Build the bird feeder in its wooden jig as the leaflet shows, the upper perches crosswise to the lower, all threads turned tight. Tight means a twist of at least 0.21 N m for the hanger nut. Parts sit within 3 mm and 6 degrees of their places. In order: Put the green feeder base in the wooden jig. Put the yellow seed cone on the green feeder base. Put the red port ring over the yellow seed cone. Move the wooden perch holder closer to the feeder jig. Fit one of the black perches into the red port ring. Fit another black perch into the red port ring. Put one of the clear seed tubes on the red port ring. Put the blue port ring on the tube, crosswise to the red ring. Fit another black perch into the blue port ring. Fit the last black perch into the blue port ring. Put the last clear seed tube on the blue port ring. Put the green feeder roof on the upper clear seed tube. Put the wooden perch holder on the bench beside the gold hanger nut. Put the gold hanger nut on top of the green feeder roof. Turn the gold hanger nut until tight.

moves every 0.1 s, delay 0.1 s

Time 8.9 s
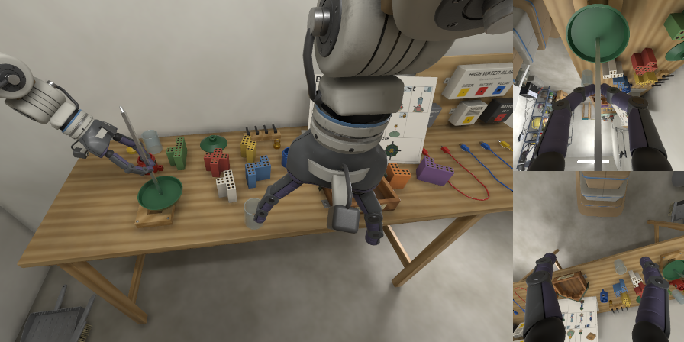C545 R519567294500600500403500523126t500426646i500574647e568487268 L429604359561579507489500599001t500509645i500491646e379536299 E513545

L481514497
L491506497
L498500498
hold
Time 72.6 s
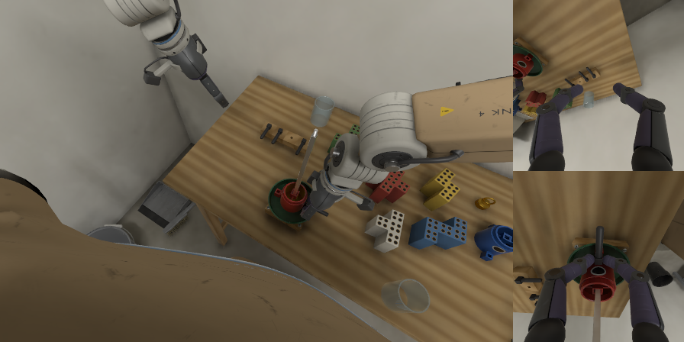C560 R531631305488599509449502414015t500484646i500515646e577526279 L483596356533592523444499583037t500526646i500473647e408524331 E523560

R501494499 L551534491507478491500t500497500i500505499
R502486498t500499500 L550536493508478492500t500490497i500516495
R504476496t500499500 L546537496508480493500t500497499i500505498e561527509
R507466495500501500500 L542539500508482494500t500489497i500516495
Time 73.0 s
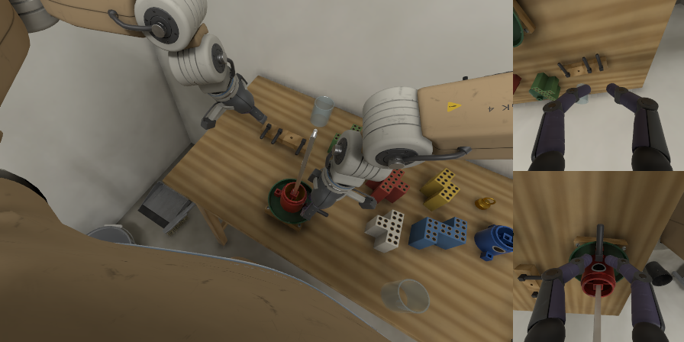C560 R531626304488599509449502414019t500482646i500518646e578523278 L502612354533585541422500563014t500517644i500486644e431534337 E523560

R516462495500504500500 L532532504506486495500t500500501i500500501
R529461494501507501500 L521523505504491497500t500493498i500511497
R543463494501511502500 L511513503t500506503i500491504
R552466493502514504500e550476470 L504504501502499500500t500505502
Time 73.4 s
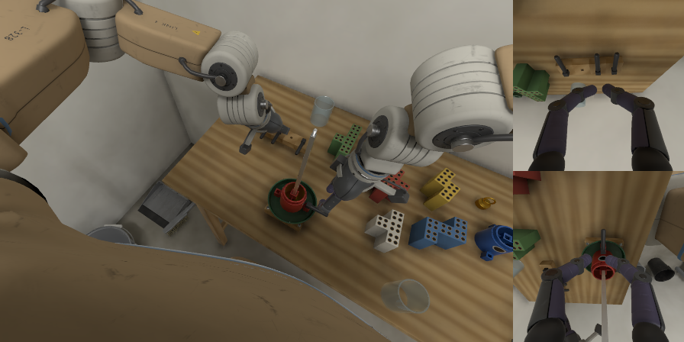C560 R542611302487598512441502419020t500481646i500518646e590511271 L512622356530581550414500551005t500513644i500492643e443543336 E523560

R558469493502517504500
R561473493503519504500 L500498499
R562477493503520504500
R563478494504521503500
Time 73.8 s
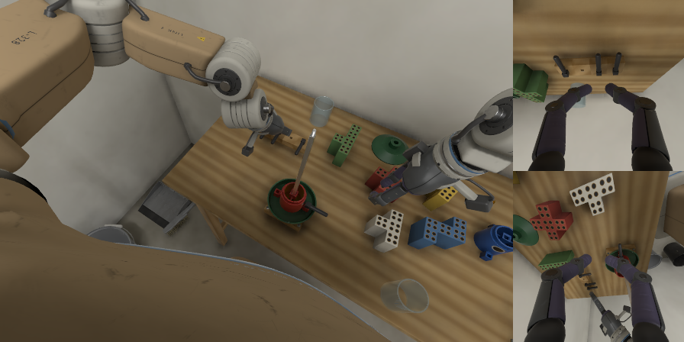C560 R566600300485597520422501438020t500481646i500518646e612505254 L512623356530581551414500551020t500519646i500482647e443543336 E523560

R563480494504521503500e536497451
R562481494504519503500
R560482494504517502500
R559483495503515501500e522513461
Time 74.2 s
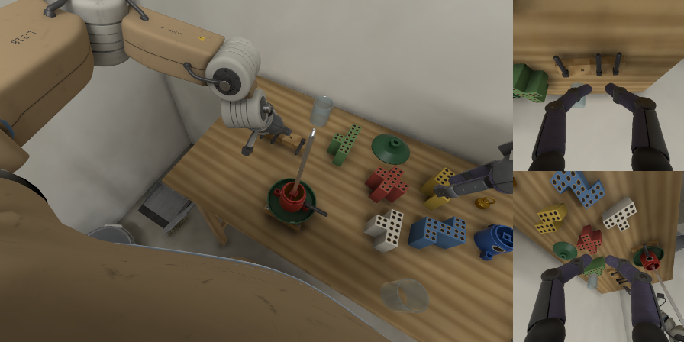C560 R592592298488595530408500461020t500481646i500518646e625505233 L512622356530581551414500551020t500519646i500482647e443543336 E523560

R550485496502512500500
R534489497501507500500
R517493499501503499500
R506496500
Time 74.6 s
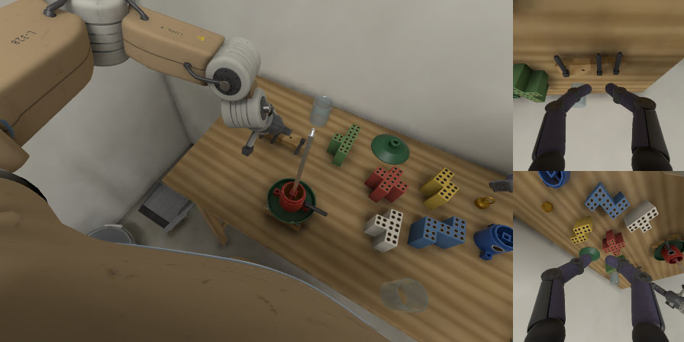C560 R607588297490594533404500472020t500481646i500518646e629508223 L512622356530581551414500551020t500519646i500482647e443543336 E523560

hold
hold
R498498499500500500500
hold
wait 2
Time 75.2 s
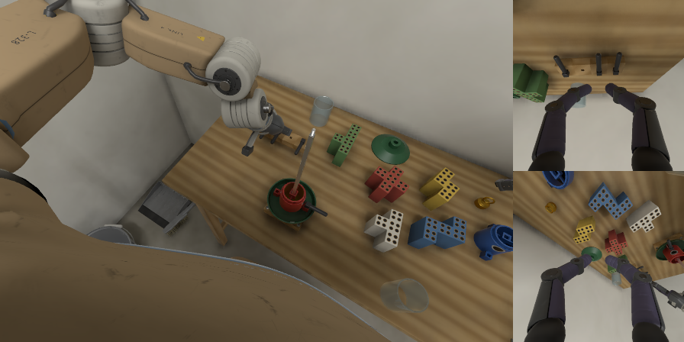C560 R608588297491594533404500472020t500481646i500518646e630508222 L512622356530581551414500551020t500519646i500482647e443543336 E523560

hold
R497499500
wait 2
R498498499
hold
L499499499
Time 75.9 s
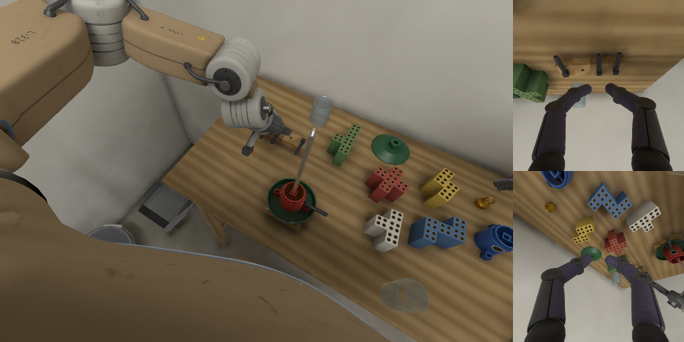C560 R607588297491594533404500472020t500481646i500518646e629508223 L512622356530581551414500551020t500519646i500482647e443543336 E523560

L500505503
L503512507
L506521513
L508526516
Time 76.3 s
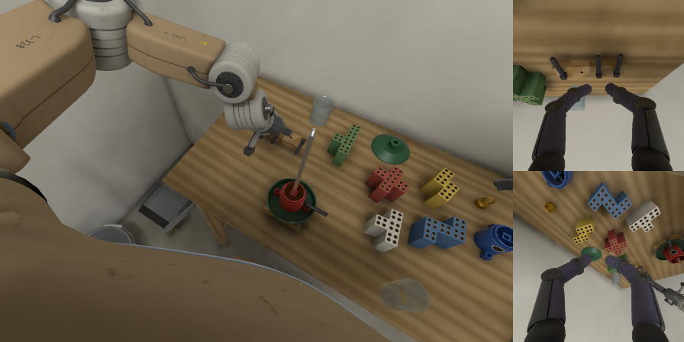C560 R607588297491594533404500472020t500481646i500518646e630508223 L514627359530581551414499551020t500519646i500482647e444546336 E523560

L507526515500500499500
L505520512
L502511507
L500504502
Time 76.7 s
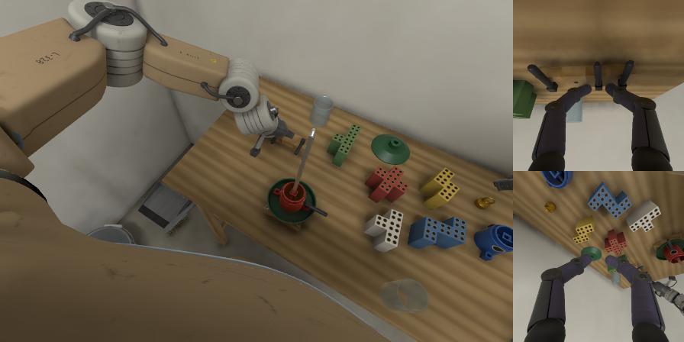C560 R607588297491594533404500472020t500481646i500518646e629508223 L516636365530581551414500551020t500519646i500482647e446551334 E523560

hold
Lt500497500i500503500
L499499500t500495500i500505500
hold
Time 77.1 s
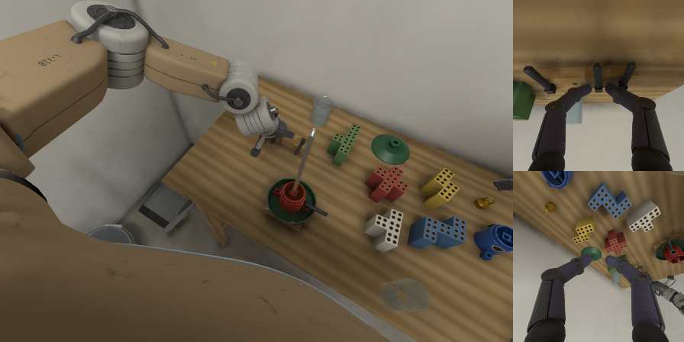C560 R607588297491594533404500472020t500481646i500518646e630508223 L517637365530581551414500551017t500517646i500484647e446551334 E523560

Lt500499500i500505500
Lt500501500i500505500
Lt500498499i500502499
Lt500493498i500508497
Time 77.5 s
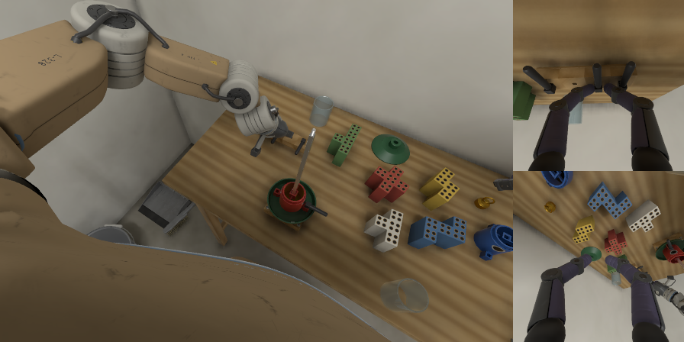C560 R607588297491594533404500472020t500481646i500518646e629508223 L517636365530581551414500551012t500516646i500488647e446551334 E523560

Li500508496
Lt500493498i500509496
Lt500493498i500511496
Lt500494498i500509497
hold
L499493499e503494501
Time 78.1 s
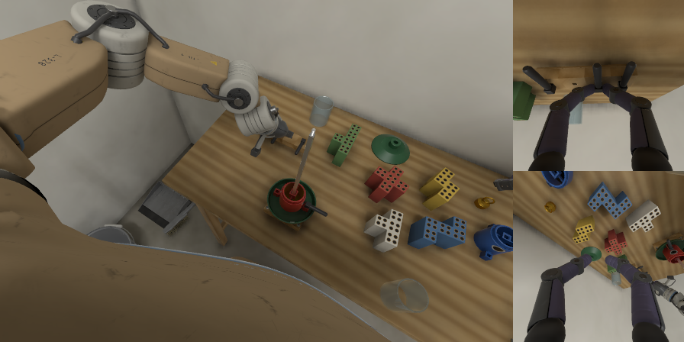C560 R607588297491594533404500472020t500481646i500518646e629508223 L517637365530581551414500551008t500513646i500488646e446551334 E523560

L499485499i500510496
L499476498500501500500
L498472495499503500500
L497472486499511500500
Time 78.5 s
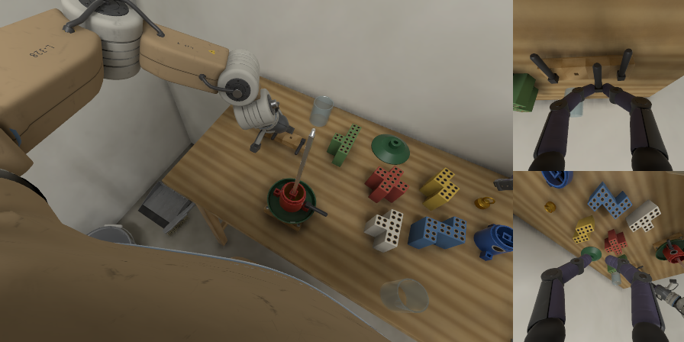C560 R607588297491594533404500472020t500481646i500518646e629508223 L516629364531581550415500553008t500513646i500489646e445546335 E523560

L495474475499521501500t500493497i500511495
L494479465500532501500i500510496
L494484458499540500500t500492497i500512495e461485501
L494491456499545500500t500491496i500515493
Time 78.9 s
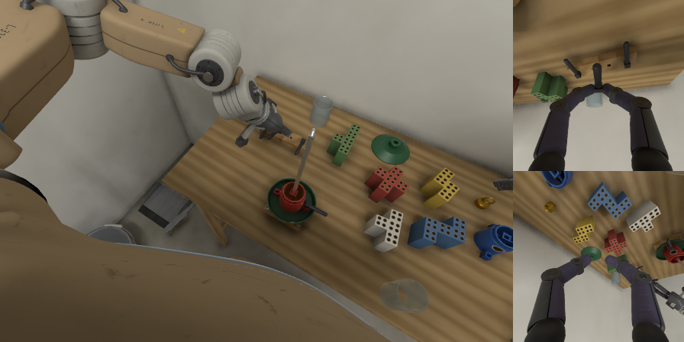C560 R607588297491594533404500472020t500481646i500518646e630508223 L515620351547582534442500582007t500513646i500489646e432539337 E523560

L495495457499546500500t500489495i500517492
L496498458499547501500t500488495i500519491
L496501455500548501500t500487494i500521490
L496504455500545500500e505495501
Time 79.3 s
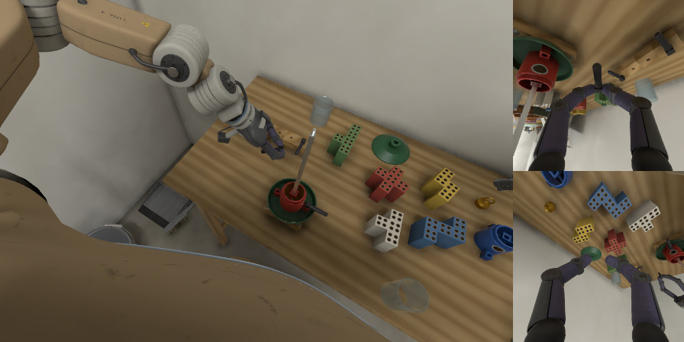C560 R608588297491594533404500472020t500481646i500518646e630508223 L514620332556583498504500600006t500512645i500489646e424537336 E523560

L496507453499542500500
L496508461499532501500i500520490
L497508471500521501500t500490496i500515493
L498505485500509500500t500492496i500513494
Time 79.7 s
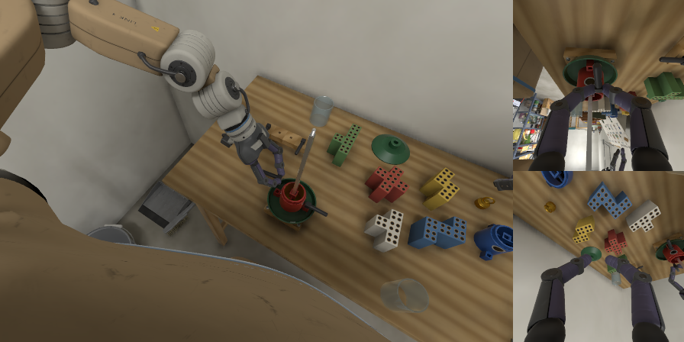C560 R607588297491594533404500472020t500481646i500518646e630508223 L512623316549583473548500588006t500512645i500489646e429537337 E523560

Lt500495498i500508497
hold
L499498500500500500500
hold
